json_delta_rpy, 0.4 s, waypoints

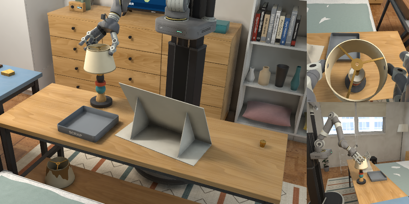R 574 -126 320, 71 9 -69, 13 -99 1, 120, tips 0 -76 176, 30 95 176, 0 68 178, -30 102 174. Base. Camera 1821 1106 940, -72 -51 -47, -59 81 3

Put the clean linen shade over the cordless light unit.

{"arm": {"position": {"x": -3.1, "y": -2.3, "z": -9.9}, "rotation": {"roll": 0.1, "pitch": 0.1, "yaw": 0.0}, "grip": 0.69, "thumb": {"thumb_x": 0.0, "thumb_y": 12.3, "thumb_z": 1.8}, "index": {"index_x": 0.0, "index_y": -0.4, "index_z": 0.2}, "middle": {"middle_x": 0.0, "middle_y": -19.1, "middle_z": 1.0}, "ring": {"ring_x": 0.0, "ring_y": 6.2, "ring_z": -4.3}}, "base": {"forward": 0.9, "left": 0.0, "turn_left": 0.0}}
